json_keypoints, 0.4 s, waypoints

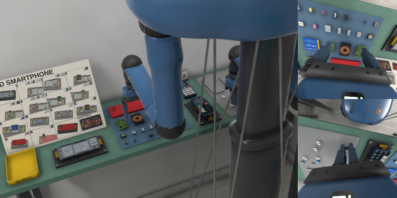R 294 -171 53, 1 0 -100, -38 92 0, 13. L 373 239 82, 0 0 -100, 0 100 0, 94. Base. Camera -842 538 1006, 79 -23 -57, -34 -94 -9
{"right": {"points": [293.0, -171.0, 172.5, 300.1, -186.7, 52.6, 287.4, -155.8, 52.5]}, "left": {"points": [373.1, 239.1, 202.4, 373.0, 296.1, 82.4, 373.0, 182.1, 82.4]}, "base": [0.0, 0.0, 0.000]}

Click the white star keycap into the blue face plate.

{"right": {"points": [295.6, -81.8, 184.7, 297.4, -96.0, 64.7, 293.1, -67.7, 64.7]}, "left": {"points": [373.0, 239.0, 202.6, 373.0, 296.1, 82.6, 373.0, 182.1, 82.6]}, "base": [0.1, 0.0, 0.000]}
